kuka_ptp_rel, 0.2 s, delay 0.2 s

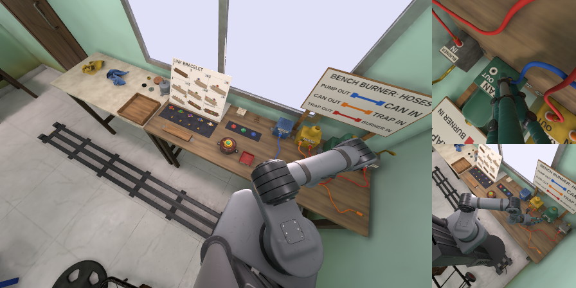R joints -43 87 87 106 16 -92 114, 599 -219 56, 77 -47 -43, -37 22 -90, 17. Torso joints 859. Base. Head 28 62. Camera -3 199 874, 42 22 -88, 47 -88 0

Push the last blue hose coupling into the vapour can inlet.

PTP_REL {A1 6.60, A2 -0.97, A3 -0.24, A4 -0.08, A5 -13.25, A6 3.11, A7 -3.55}
GRIP(0.0)
